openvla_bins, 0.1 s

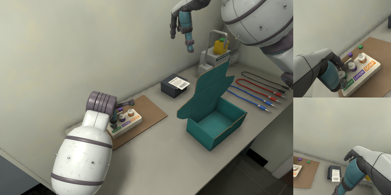R 133 -219 595, 8 74 66, -31 -61 73, 85, tips 21 -14 152, 22 130 152, 9 54 93. L -162 117 735, 8 74 66, 46 56 -68, 33, tips 21 -30 153, 34 -83 155, 9 -83 155. Base. Camera 1471, -8 -74 -67

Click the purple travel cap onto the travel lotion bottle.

128 128 128 128 128 128 184 128 128 128 128 128 128 128 128 128 128 128 128 128 128 128 78 129 127 128 128 128 128 128 129 128 128 128 128
